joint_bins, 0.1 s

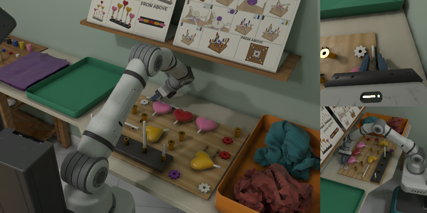R joints 6 51 78 50 61 62, 720 78 812, 8 67 -74, 99 -13 0, 24. Torso joints 391. Base. Camera -497 -480 1685, 75 33 -57, 41 -91 2

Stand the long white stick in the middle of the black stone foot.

128 128 128 128 128 127 55 128 128 128 128
